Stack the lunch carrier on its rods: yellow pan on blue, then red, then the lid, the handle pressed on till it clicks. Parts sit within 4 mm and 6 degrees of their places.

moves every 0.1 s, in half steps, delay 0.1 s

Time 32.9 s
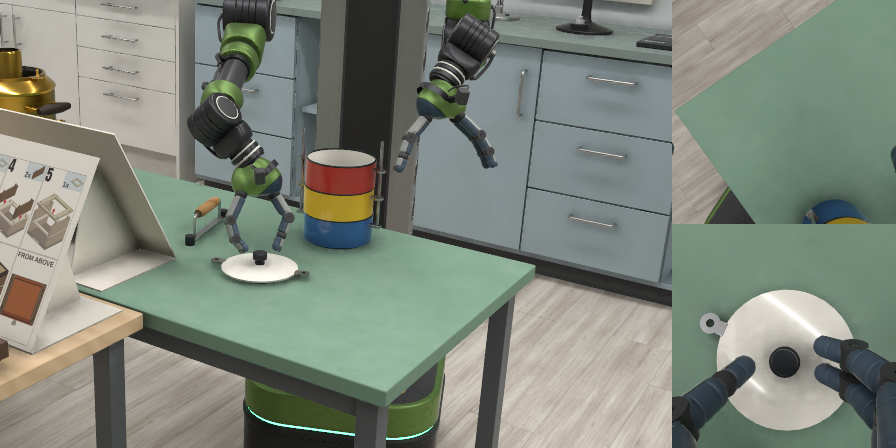C520 R473659656509592462403500476041t500471645i512529646m488529646e460568750 L554620664511593466405500468126t500588637i512413639m488413638e573581774

Rt500497501i500500501m500500501
Ri500503501m500503501
hold
hold
hold
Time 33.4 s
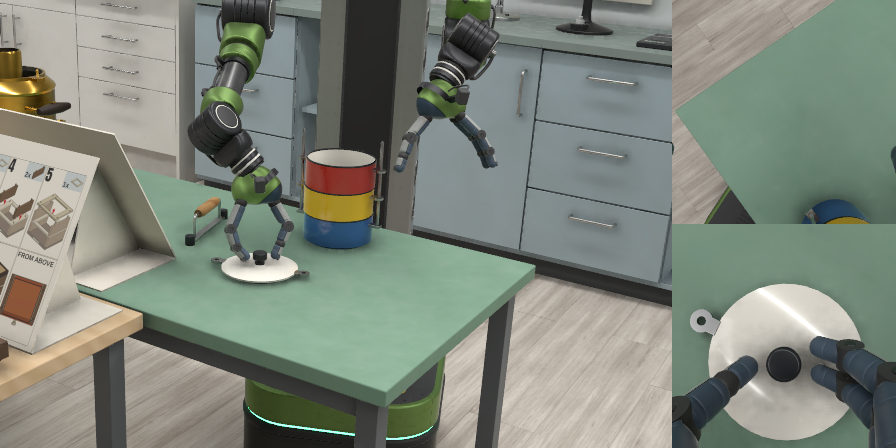C520 R473661657509592462403500476040t500471646i512528646m488528646e460568749 L554620664511593466405500468126t500588637i512413639m488413638e573581774

hold
hold
R500496504
hold
hold
R500498502
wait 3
Rt500509500i500492500m500492500
Rt500512500i500488500m500488500
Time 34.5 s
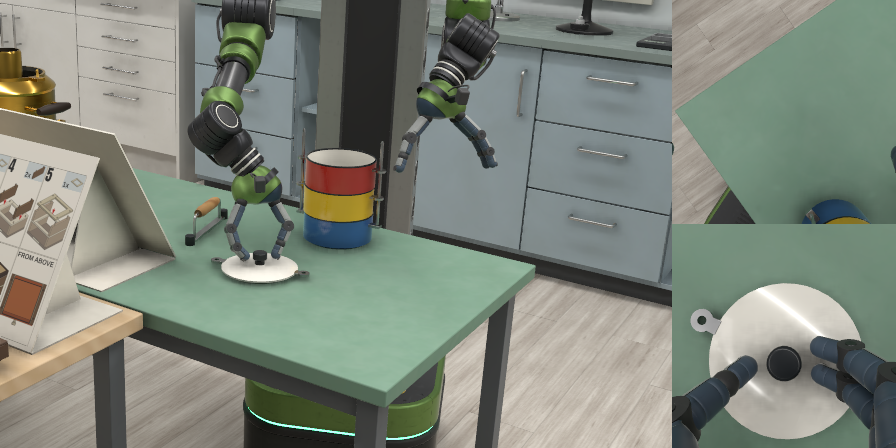C520 R473661657509592462403500476039t500471646i512528646m488528646e460568749 L554620664511593466405500468126t500588637i512413639m488413638e573581774

Rt500512500i500488500m500488500
Rt500504499i500497499m500497499
Rt500514495i500490497m500490497
Rt500524488i500482492m500481492
Rt500530483i500476489m500475489
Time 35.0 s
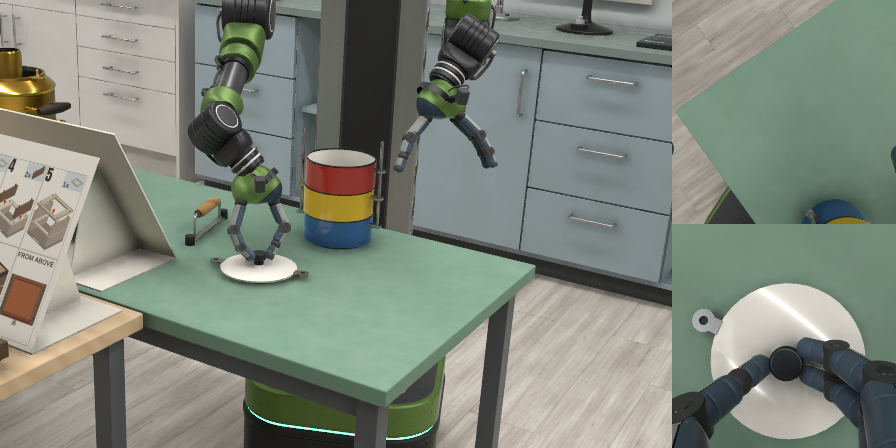C520 R473661657509592462403500476016t500484645i512517646m488517646e460568749 L554620664511593466405500468126t500588637i512413639m488413638e573581774

hold
R500482502i500476489
R502456504t500527485m500475489
R505424508500502500500
R511396515
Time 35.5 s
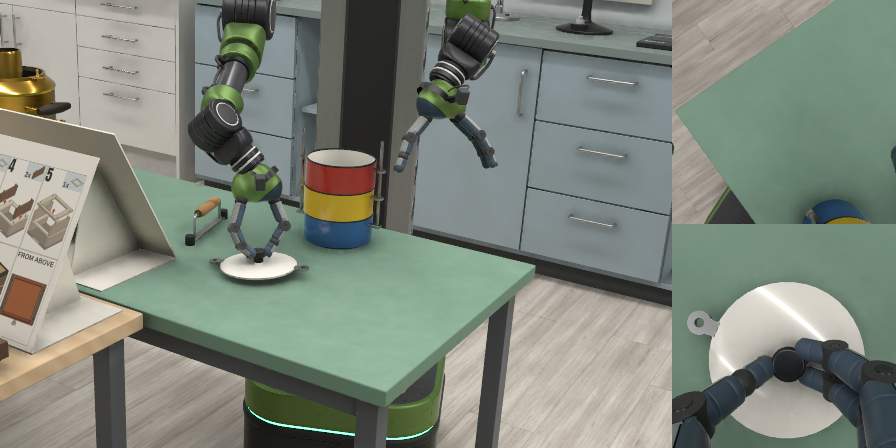C520 R473656657509592462403500476014t500485644i512517646m488517646e460570753 L554620664511593466405500468126t500588637i512413639m488413638e573581774

R520374526500506502500
R530364539500508502500
R539362549500510504500
R543360552500510504500
R545360554502510504500
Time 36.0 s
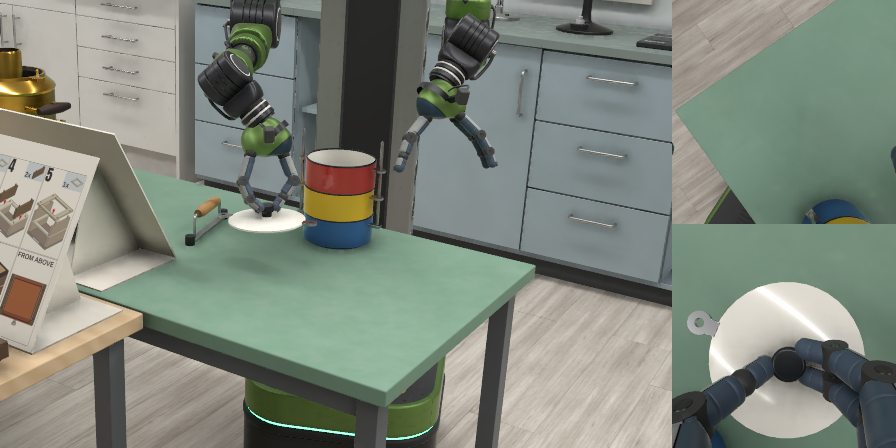C520 R478634662506592462402499481014t500486644i512517646m488517646e463576768 L554620664511593466405500468126t500588637i512413639m488413638e573581774

R545360556502512502500
R547364558502512502500
R550368562502512502500
R557386569502512504500
R565412578502510504500
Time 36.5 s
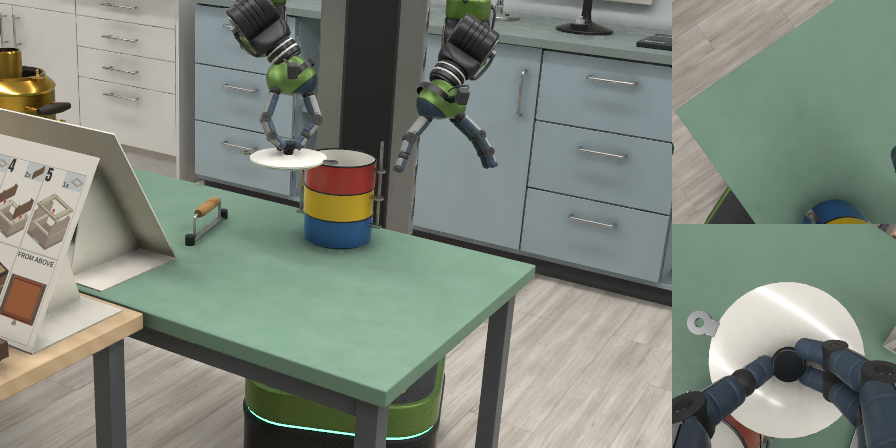C520 R487609673502593463401497488014t500486644i512517646m488517646e466578776 L554620664511593466405500468126t500588637i512413639m488413638e573581774

R568444580502508502500
R561470573500506502500
R543488556500504500500
R525498534t500526486m500475488
hold
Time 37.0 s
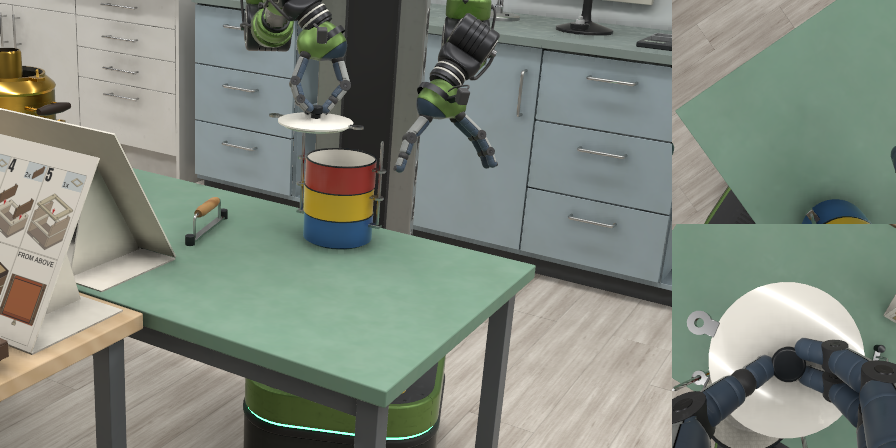C520 R498600686498593463400495493014t500486644i512517646m488517646e467580784 L554620664511593466405500468126t500588637i512413639m488413638e573581773

hold
hold
hold
hold
R516500525500502500500
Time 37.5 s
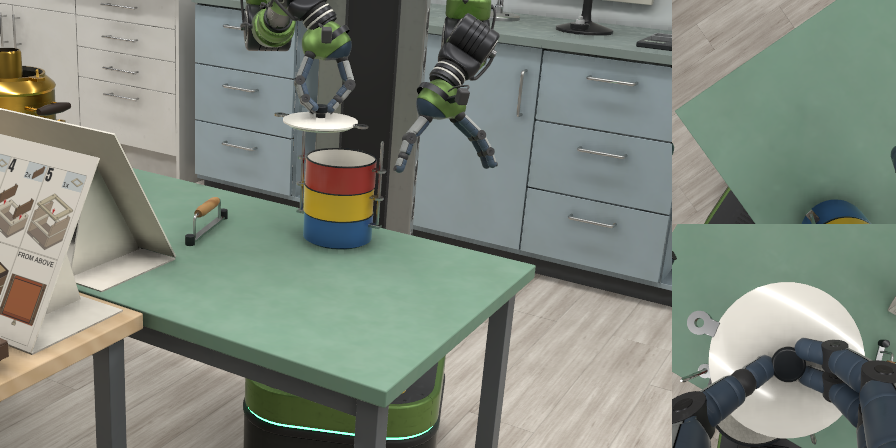C520 R499600687498593464400495493014t500485644i512517646m488517646e467580785 L554620664511593466405500468126t500588637i512413639m488413638e573581773

R530502547500504500500
R546504568500506500500
R553506577
R549510572500504500500
R542516560500504500500
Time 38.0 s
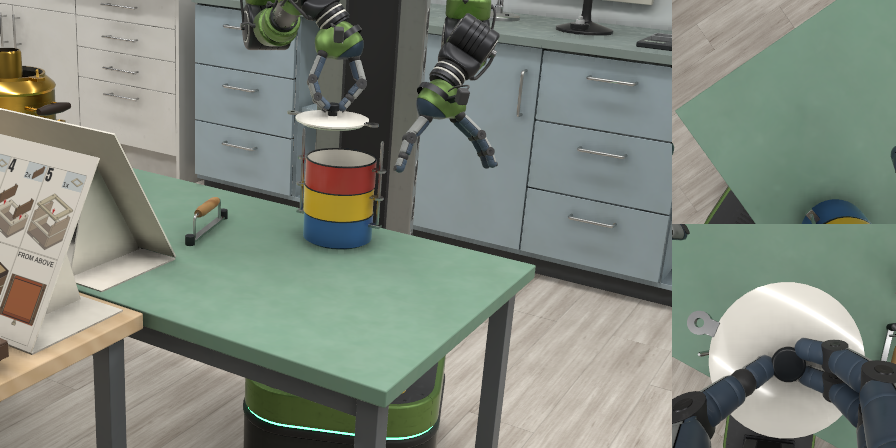C520 R506601698497593464400495496014t500485644i512517646m488517646e466581794 L554620664511593466405500468126t500588637i512413639m488413638e573581774

R526528542
R514538525
R507540513
R503536508
R500528504
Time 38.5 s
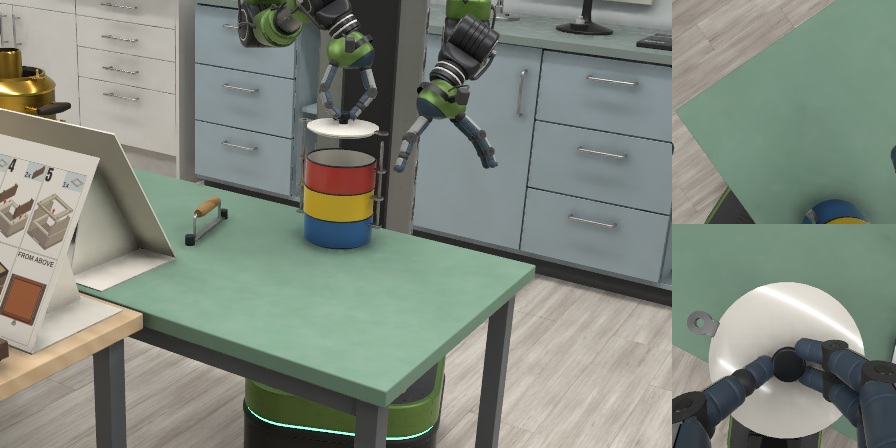C520 R510608703496593464400495497014t500485644i512517646m488517646e464581799 L554620664511593466405500468126t500588637i512413639m488413638e573581773

R500526502
R500528502t500525487i500475488m500474487
R500536502
R500542502
R500548502
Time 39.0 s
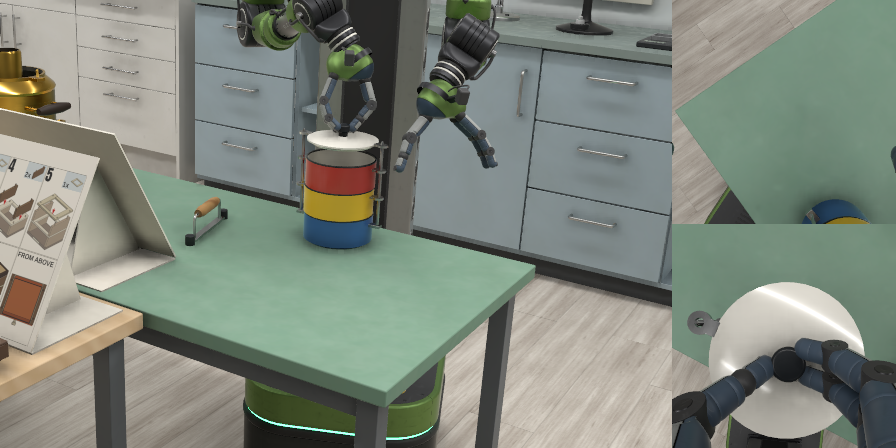C520 R510614703496593464400495497014t500485644i512516646m488517646e463580801 L554620664511593466405500468126t500588637i512413639m488413638e573581773

R500542502
R498536504
R498522504
hold
hold
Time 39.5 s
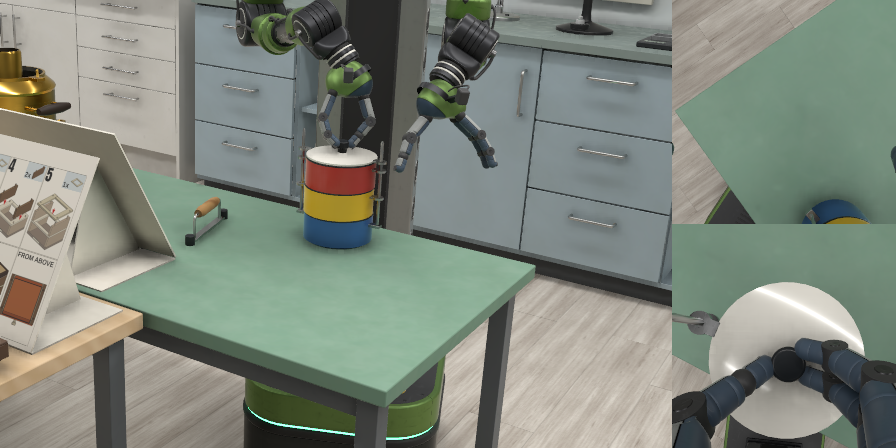C520 R510621703497593464400495497015t500485644i512517646m488517646e463580802 L554620664511593466405500468126t500588637i512413639m488413638e573581773

R500500502
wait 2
Rt500513495i500487495m500486495
R500498502t500499500i500499500m500499500
R500494502t500499500i500501500m500501500
R500490502t500498500i500503500m500503500
R500482502t500497500i500503500m500503500
R500470502t500492500i500508500m500508500
R500452502t500489501i500509500m500509500
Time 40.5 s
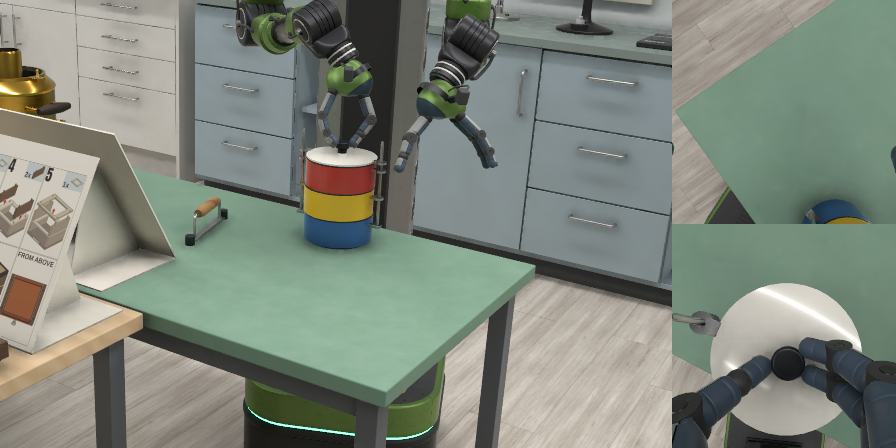C520 R510619703496593464400495497025t500480644i512521646m488522646e463580802 L554620664511593466405500468126t500588637i512413639m488413638e573581773

R500436500
R500432502
R500440502t500497500
R500460502
Rt500499500
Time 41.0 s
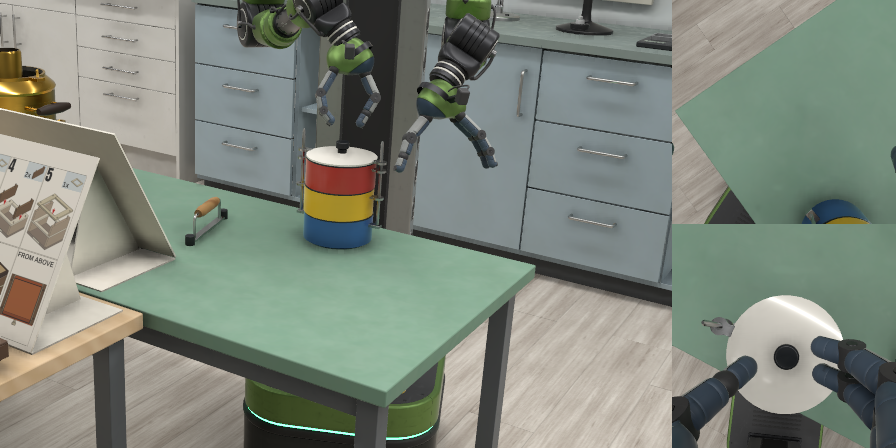C520 R510608703497593464400495497041t500470645i512528646m488529646e464581800 L554620664511593466405500468126t500588637i512413639m488413638e573581773

R500490502
hold
hold
hold
R474502500503506506500t500495500i500505500m500505500
R446506499507512509500t500491500i500510500m500509500
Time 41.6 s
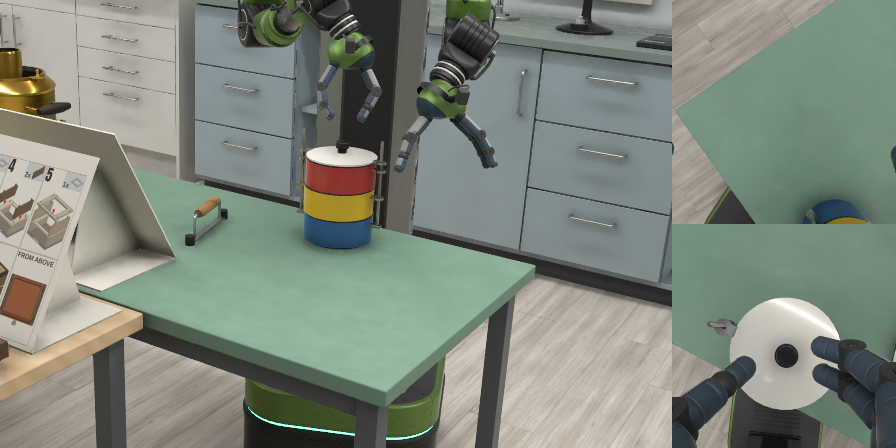C520 R509607703496593464400495498043t500469645i512529646m488530646e464581799 L554620664511593466405500468126t500588637i512413639m488413638e573581773

R409512496512520517500
R383516495516526521500
R369524492518528524500i500502500
R363530492518530524500
R365544492518530524500
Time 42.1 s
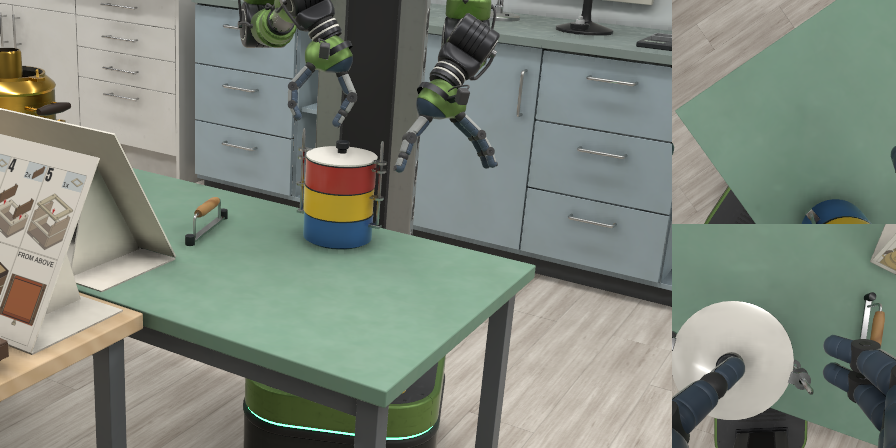C520 R491610702482595473402484510059t500461645i512538646m488537646e465581798 L554620664511593466405500468126t500588637i512413639m488413638e573581773

R367554494518530524500
R373568494518528524500
R379578495518526522500
R391588496516524521500
R403592497514520519500
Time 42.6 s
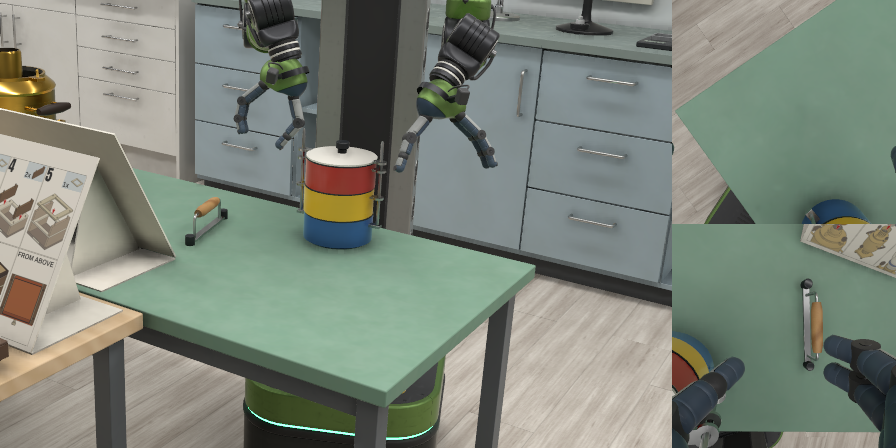C520 R466621701464593490409467525059t500461645i512538646m488538646e465581795 L554620664511593466405500468126t500588637i512413639m488413638e573581773

R425582497509516515500
R444566499507512511500
R468540499
R482522502
hold
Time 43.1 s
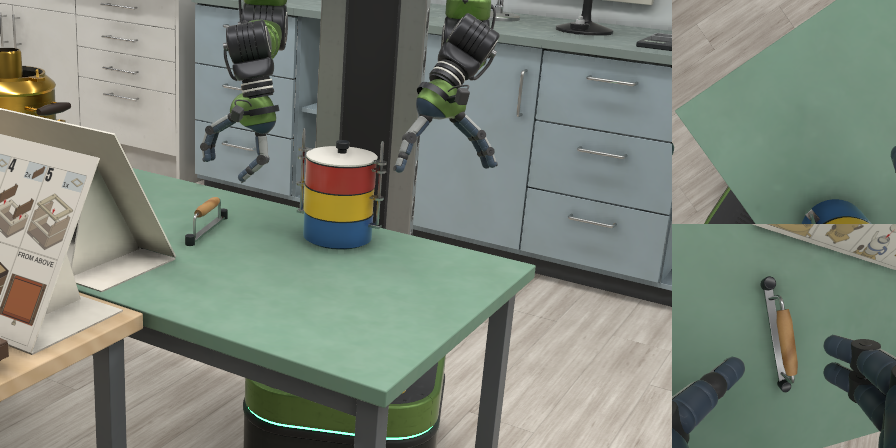C520 R453635700456590500415458531059t500461645i512538646m488538646e465581792 L554620664511593466405500468126t500588637i512413639m488413638e573581773

R498502502
hold
hold
R495518512t500508500i500492500m500492500
R488538521t500503500i500498500m500498500
R481564534t500513498i500490499m500490499
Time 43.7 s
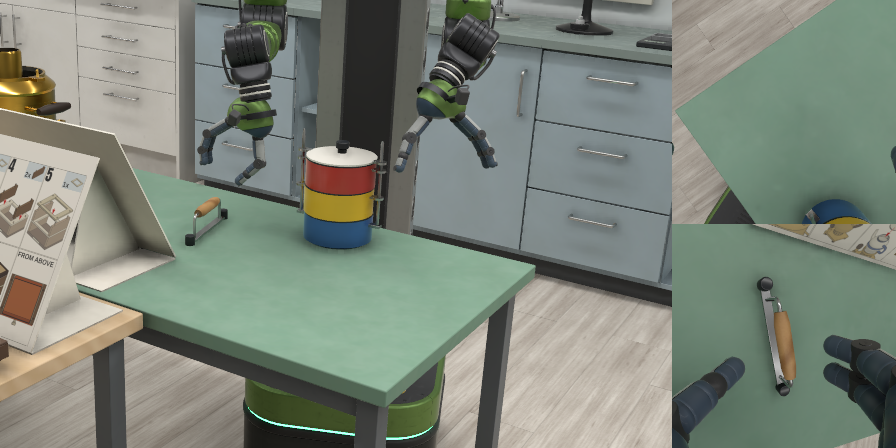C520 R452637701456590500415458531053t500465645i512535646m488534646e465581793 L554620664511593466405500468126t500588637i512413639m488413638e573581773

R473578537t500504500i500495500m500495500
R471580531t500504500
R472572521t500502502i500496501m500496501
R475558510t500510498i500492499m500492499
R478546504t500502500i500498500m500498500
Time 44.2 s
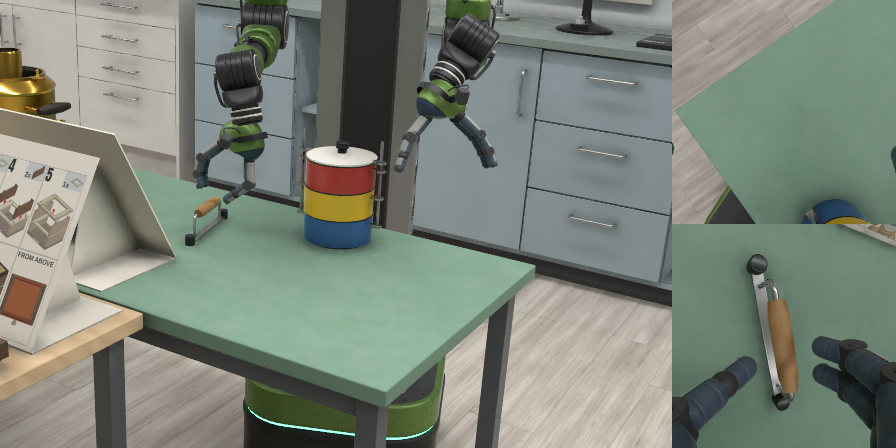C520 R447651706456590500415458531038t500472645i512528647m488527647e465581796 L554620664511593466405500468126t500588637i512413639m488413638e573581773

hold
R492514503
Rt500498501
hold
R500500502
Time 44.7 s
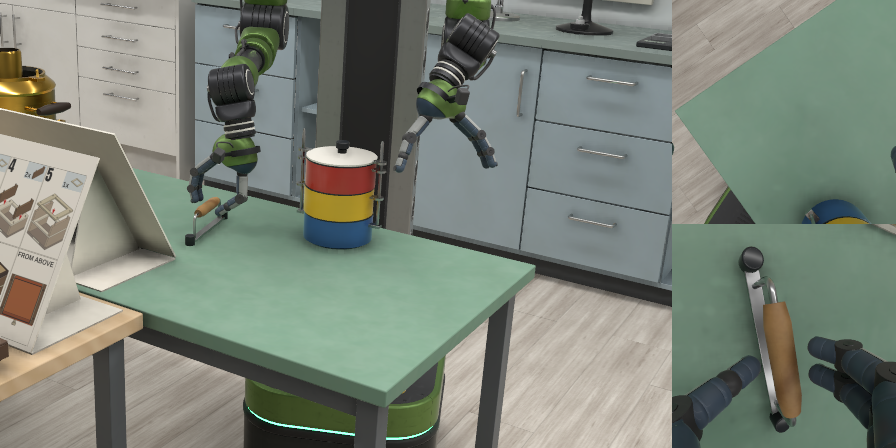C520 R445655706456590500415458531036t500473646i512526646m488526646e465581796 L554620664511593466405500468126t500588637i512413639m488413638e573581773

hold
Rt500504500i500496500m500496500
Rt500512500i500489500m500488500
Rt500512500i500489500
Rt500511500i500488500m500489500
Rt500508497i500495498m500494498
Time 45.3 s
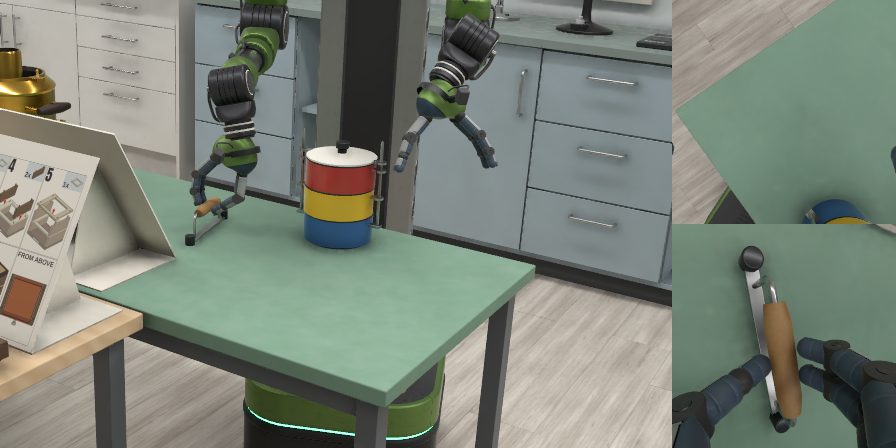C520 R445655706456590500415458531017t500483646i512516647m488518647e465581796 L554620664511593466405500468126t500588637i512413639m488413638e573581773

Rt500519490i500488494m500485493
Rt500529482i500480489m500476488
Ri500479490m500476488
Rt500528484i500477490m500474488
Rt500527485
